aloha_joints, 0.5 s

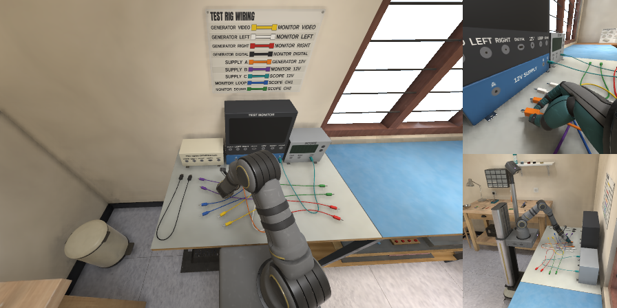R joints -21 45 6 113 76 -52 33, 542 84 31, 72 13 -68, 19 -98 0, 1, tips 13 29 104, 14 49 105, 5 37 57. Torso joints 563. Base. Head -3 45. Camera 21 155 718, 71 -4 -71, -5 -100 0
[-0.365, 0.789, 0.107, 1.968, 1.321, -0.916, 0.580, 0.01, 0.013, 0.029, 0.104, 0.014, 0.049, 0.105, 0.005, 0.037, 0.057, 0.563, 0.000, 0.000, 0.000, -0.053, 0.784]

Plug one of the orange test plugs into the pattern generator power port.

[-0.486, 0.867, 0.236, 1.561, 1.776, -1.186, 0.220, 0.00, 0.015, 0.040, 0.101, 0.015, 0.041, 0.103, 0.005, 0.037, 0.054, 0.563, 0.000, 0.000, 0.000, -0.055, 0.784]
